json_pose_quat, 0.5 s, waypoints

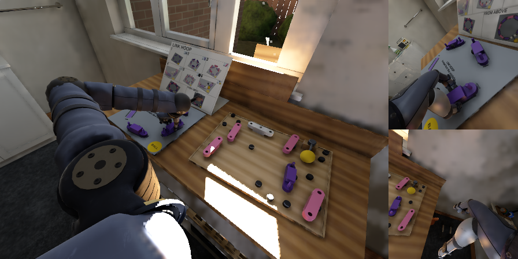R 500 -97 1061, 0 0 -100, 100 0 0, 96, tips 15 -12 123, 21 106 124, 4 106 125, -13 107 122, -28 104 102. L 331 601 768, 1 4 -100, 11 -99 -3, 31, tips 15 -22 124, 24 -69 126, 6 -68 125, -11 -43 56, -22 -42 51. Head 56 43. Camera 97 69 1281, 41 60 -69, 83 -56 0
{"right": {"position": [0.500, -0.097, 1.061], "rotation": [0.000, -0.707, -0.707, 0.001], "gripper": 0.096, "thumb": [0.015, -0.012, 0.123], "index": [0.021, 0.106, 0.124], "middle": [0.004, 0.106, 0.125], "ring": [-0.013, 0.107, 0.122], "little": [-0.028, 0.104, 0.102]}, "left": {"position": [0.331, 0.601, 0.768], "rotation": [0.018, -0.998, -0.053, -0.006], "gripper": 0.031, "thumb": [0.015, -0.022, 0.124], "index": [0.024, -0.069, 0.126], "middle": [0.006, -0.068, 0.125], "ring": [-0.011, -0.043, 0.056], "little": [-0.022, -0.042, 0.051]}, "head": [0.974, 0.754]}

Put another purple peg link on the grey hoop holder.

{"left": {"position": [0.331, 0.602, 0.767], "rotation": [-0.002, -0.999, -0.053, -0.002], "gripper": 0.016, "thumb": [0.016, -0.029, 0.123], "index": [0.023, -0.064, 0.124], "middle": [0.006, -0.065, 0.124], "ring": [-0.011, -0.044, 0.056]}, "head": [0.971, 0.755]}
